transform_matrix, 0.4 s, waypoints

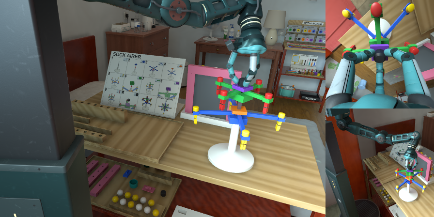R 254 -543 1089, 0 0 -100, 100 10 0, 26, tips 0 -21 152, 18 10 153, -18 11 152. Base. Camera -530 -294 1340, 91 1 -42, 3 -100 3
matrix: -0.096 0.995 0.001 0.254 0.995 0.096 0.002 -0.543 0.002 0.001 -1.000 1.089; gripper: 0.026; thumb: 0.000 -0.021 0.152; index: 0.018 0.010 0.153; middle: -0.018 0.011 0.152
base: 0.000 0.000 0.000

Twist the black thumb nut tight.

matrix: -0.456 0.890 -0.001 0.255 0.890 0.456 0.002 -0.544 0.002 0.001 -1.000 1.090; gripper: 0.030; thumb: 0.000 -0.024 0.152; index: 0.019 0.012 0.153; middle: -0.021 0.012 0.152
base: 0.000 0.000 -0.001
